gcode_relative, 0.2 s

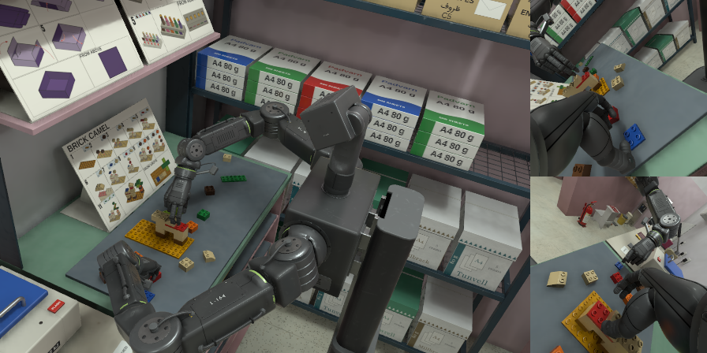R 479 -28 124, 0 0 -100, -15 99 0, 44, tips 13 11 104, 20 67 105, 6 68 105, -8 34 53, -18 33 49. L 440 198 56, 0 0 -100, 1 100 0, 26, tips 13 -13 91, 13 -66 91, 5 -36 62, -9 -34 55, -17 -33 50. Base. Camera -49 920 1024, 24 -80 -56, -92 -38 14

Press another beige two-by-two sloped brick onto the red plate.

T1 G91 G1 X-22.5 Y2.4 Z-8.3 A0.0 B-0.2 C7.9 S43.9
T2 G91 G1 X0.0 Y0.0 Z0.0 A0.0 B0.0 C0.0 S26.2
